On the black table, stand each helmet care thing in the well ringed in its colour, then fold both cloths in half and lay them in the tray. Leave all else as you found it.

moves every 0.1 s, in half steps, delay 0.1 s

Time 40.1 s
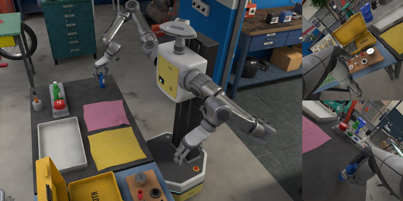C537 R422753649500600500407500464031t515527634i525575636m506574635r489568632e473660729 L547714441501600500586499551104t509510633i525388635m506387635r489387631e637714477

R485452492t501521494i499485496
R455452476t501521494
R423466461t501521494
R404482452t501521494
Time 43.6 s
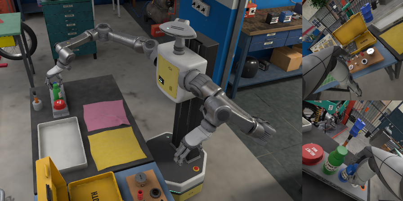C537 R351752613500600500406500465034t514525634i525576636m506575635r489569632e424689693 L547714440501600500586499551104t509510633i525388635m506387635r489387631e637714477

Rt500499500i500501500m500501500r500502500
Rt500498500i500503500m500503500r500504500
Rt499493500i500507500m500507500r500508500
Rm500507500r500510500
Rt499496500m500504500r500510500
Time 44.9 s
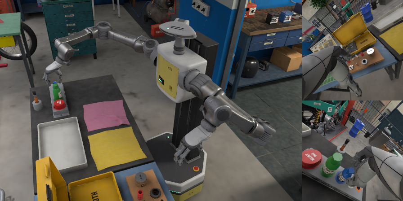C537 R351739612500600500406500466047t513519634i525583636m507583635r489583632e424685692 L547714441501600500586499551104t509510633i525388635m506387635r489387631e637714477

R453458440500520503500i500494500e464486417
R441480424500526503500t501504500i500494500m500496500r500495499e461498398
R438486421500528506500i500498499m500499500e463502389
R441490421500528506500t501510498i499495499m500497500e470506385
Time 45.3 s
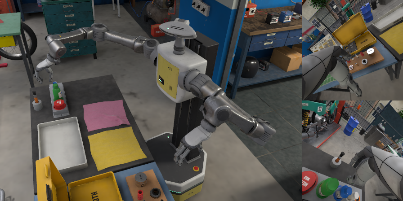C537 R339733598499600500402499482035t514526634i525576635m506578635r489576631e417684674 L547714440501600500586499551104t509510633i525388635m506387635r489387631e637714477

R443490427500526506500t500501500i500499500m500498500e477500381
R455492441500520506500t500504499i500497500
R467496457500516506500t499495501i501502501
R483498478
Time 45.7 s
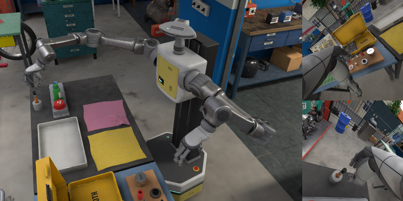C537 R329732585497600500400497497029t515529634i525574635m506576635r489576631e413683653 L547714440501600500586499551104t509510633i525388635m506387635r489387631e637714477

hold
Rt500499500
hold
hold
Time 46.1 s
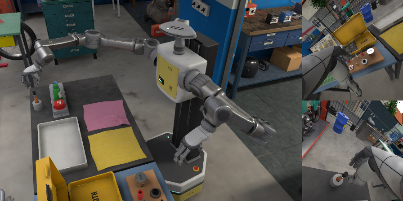C537 R328731584495600500400495498033t515526634i525576636m506576635r489576631e413683652 L547714440501600500586499551104t509510633i525388635m506387635r489387631e637714477

hold
hold
R500500503
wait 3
R503518503499502499500
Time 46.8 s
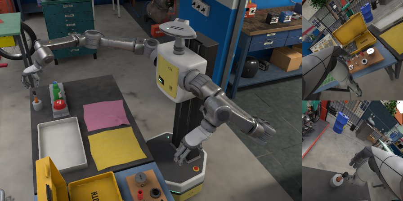C537 R328732584495600500400495498033t515526634i525576636m506576635r489576631e413684652 L547714440501600500586499551104t509510633i525388635m506387635r489387631e637714477

R504538504500502497500
R504554504
R501558501
R500560503
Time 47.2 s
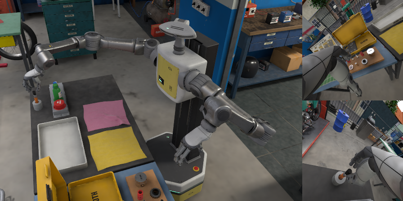C537 R329742584497600500400497499033t515526634i525576636m506576635r489576631e412688651 L547714440501600500586499551104t509510633i525388635m506387635r489387631e637714477

R501558504
R503552503
R501540501
R501522501
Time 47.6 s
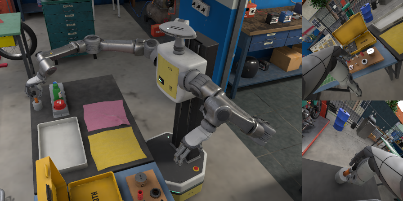C537 R329753584497600500400497499033t515526634i525576636m506576635r489576631e412693651 L547714440501600500586499551104t509510633i525388635m506387635r489387631e637714477

hold
R503498503
Rt500501500i500497499m500499500r500499500
Rt501505500i500493499m500496500r500496500
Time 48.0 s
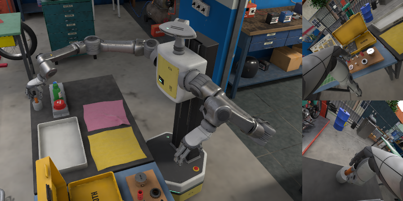C537 R329754584497600500400497499033t515526634i525575636m506576635r489576631e412694651 L547714440501600500586499551104t509510633i525388635m506387635r489387631e637714477

Ri500494500m500496500
Rt501504500m500496500r500496500
Rt501504500i500496500m500496500r500496500
Ri500495500m500496500r500496500
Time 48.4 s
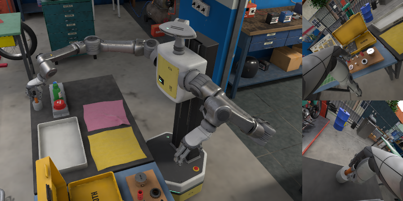C537 R329754584497600500400497499021t515532634i525568635m506570635r489570631e412694651 L547714440501600500586499551104t509510633i525388635m506387635r489387631e637714477

Rt501503500i500495500m500496500r500496500
Rt501503500i500495500m500496500r500496500
Rt501504500i500494500m500496500r500496500
Rt500499500i499498500m500496500r500496500
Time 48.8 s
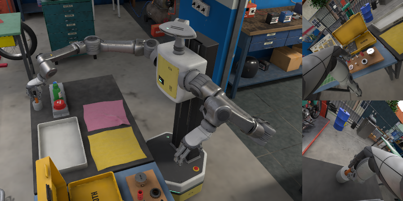C537 R329754584497600500400497499014t516535634i525563636m506566635r489566631e412694651 L547714440501600500586499551104t509510633i525388635m506387635r489387631e637714477

Ri499500499m500495500r500496500
Rm500495500r500496500
Rm500495500r500496500
Rt500502500m500501500r500495500
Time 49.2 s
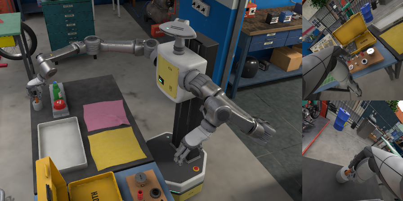C537 R329754584497600500400497499013t516533634i525563635m506560635r489561631e412694651 L547714440501600500586499551104t509510633i525388635m506387635r489387631e637714477

Rt501507498i500497499m500500499
Rt501510498i500496499
Rt501509498i499495499m500497499
Rt500508498
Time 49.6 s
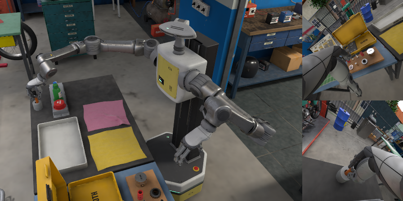C537 R329754584497600500400497499010t516536634i525563635m506561635r489557631e412694651 L547714440501600500586499551104t509510633i525388635m506387635r489387631e637714477

Rt500508498i499494498m500496498
Rt500509498i499493498m500495498r500499500
Rt500509498
R501494501t500509497i499494498
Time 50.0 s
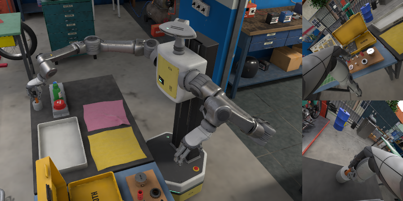C537 R329754584497600500400497499010t516535634i525562635m507560635r489556631e412694651 L547714440501600500586499551104t509510633i525388635m506387635r489387631e637714477

R500474503t501510497
R500448506t501510497m500497499
R499430523t500510497
R497432542t500510497
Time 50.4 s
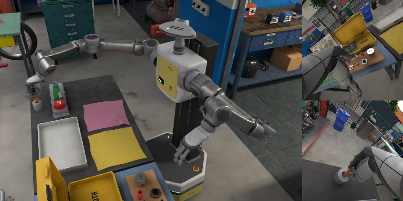C537 R328745586497600500400497499010t516535634i525562635m507561636r489556631e412690653 L547714440501600500586499551104t509510633i525388635m506387635r489387631e637714477

R494456575t500509497m499496498
R495488600t500509498
R502504613t500510497
R513506611499498499500t500509498
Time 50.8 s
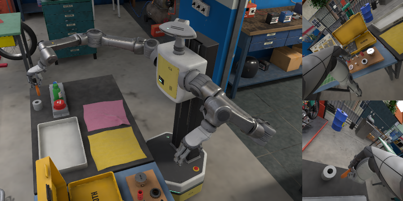C537 R328741604496600500400496499010t516535634i525562635m506560635r489556631e415687668 L547714440501600500586499551104t509510633i525388635m506387635r489387631e637714477

R526504608t500509498
R538504606t500511497i499493498
R548504599t501513496m500496498
R553504592t501514496i499492497
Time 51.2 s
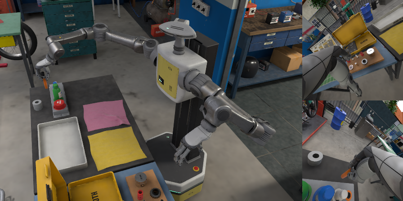C537 R335742625496600500400496498009t516536634i525562635m506560635r489556631e423685689 L547714441501600500586499551104t509510633i525388635m506387635r489387631e637714477

R549502574t500513496
R541502552499500499500t500513496
R523500525t500513496
R508500509t500509498i499494498m500497499
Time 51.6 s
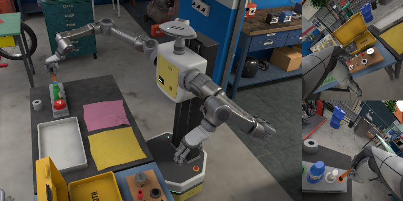C537 R343742637496600499400496498009t516536634i525562635m506560635r489556631e430682701 L547714441501600500586499551104t509510633i525388635m506387635r489387631e637714477

Rt500509498
Rt500509498
Rt500509497
Rt500509497
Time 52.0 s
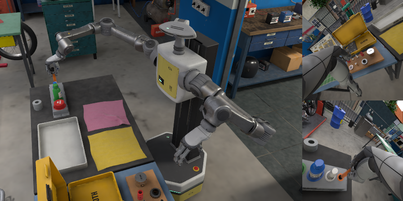C537 R343743637497600499400497498009t516535634i525562635m506560635r489556631e430682701 L547714441501600500586499551104t509510633i525388635m506387635r489387631e637714477

Rt500509497
R503496500t500509497
Rt500509498
Rt500509498
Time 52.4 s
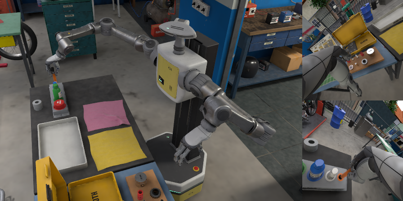C537 R343742637497600499400497498009t516535634i525562635m506560635r489556631e430682701 L547714441501600500586499551104t509510633i525388635m506387635r489387631e637714477

Rt500509498i498494498
Rt500509497
R500508503t500509497
R497522503t500509498
